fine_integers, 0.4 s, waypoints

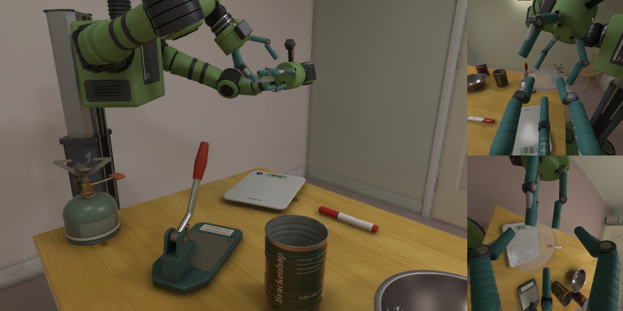R 458 -93 317, 62 11 -78, 76 14 63, 100. L 480 -55 300, -58 -82 0, -71 50 50, 42. Camera 453 -995 362, -8 95 -30, 100 7 -2
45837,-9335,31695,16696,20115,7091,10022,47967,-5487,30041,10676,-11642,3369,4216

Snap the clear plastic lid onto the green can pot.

45857,-9351,31666,16714,20099,7084,9589,47250,-6507,30091,10703,-11625,3373,4216
